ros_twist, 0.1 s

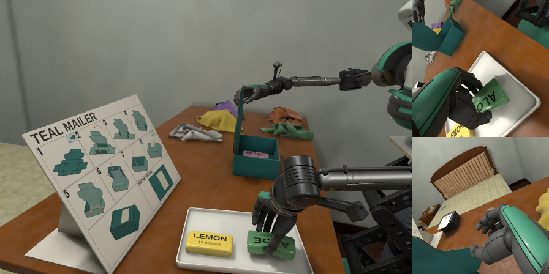R 628 -192 201, 31 85 -42, 94 -34 0, 31, tips 15 24 124, 21 70 125, 4 70 125, -13 70 122, -27 72 110. L 456 474 40, 21 1 -98, 0 100 1, 39, tips 15 -19 124, 21 -73 126, 4 -73 125, -13 -69 122, -27 -70 109. Base. Camera 478 1004 434, 23 -92 -32, -96 -26 5

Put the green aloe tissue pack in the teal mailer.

right_twist: {linear: {x: 0.000, y: 0.000, z: 0.000}, angular: {x: 0.00, y: 0.00, z: 0.00}}
right_gripper: {position: 0.031}
right_thumb: {thumb_x: 0.000, thumb_y: 0.000, thumb_z: 0.000}
right_index: {index_x: 0.000, index_y: 0.000, index_z: 0.000}
right_middle: {middle_x: 0.000, middle_y: 0.000, middle_z: 0.000}
right_ring: {ring_x: 0.000, ring_y: 0.000, ring_z: 0.000}
right_little: {little_x: 0.000, little_y: 0.000, little_z: 0.000}
left_twist: {linear: {x: 0.046, y: -0.205, z: 0.151}, angular: {x: 0.00, y: 0.00, z: 0.00}}
left_gripper: {position: 0.036}
left_thumb: {thumb_x: 0.000, thumb_y: 0.000, thumb_z: 0.000}
left_index: {index_x: 0.000, index_y: 0.000, index_z: 0.000}
left_middle: {middle_x: 0.000, middle_y: 0.000, middle_z: 0.000}
left_ring: {ring_x: 0.000, ring_y: 0.000, ring_z: 0.000}
left_little: {little_x: 0.000, little_y: 0.000, little_z: 0.000}
cmd_vel: {linear: {x: 0.000, y: 0.000}, angular: {z: 0.00}}
